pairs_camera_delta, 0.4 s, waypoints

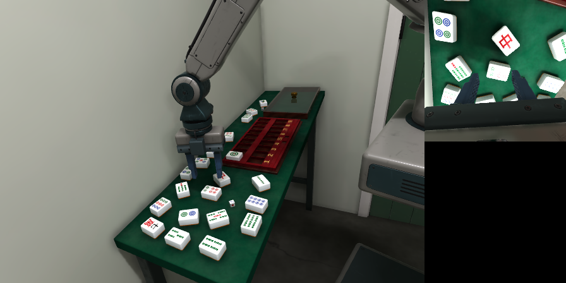R -14 80 642, 14 89 44, 97 -5 -22, 55. Camera 421, -14 -89 -44

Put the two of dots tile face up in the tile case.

position x=-46 y=+64 z=-69 rotation rx=-1.5 ry=-9.6 rz=-4.5
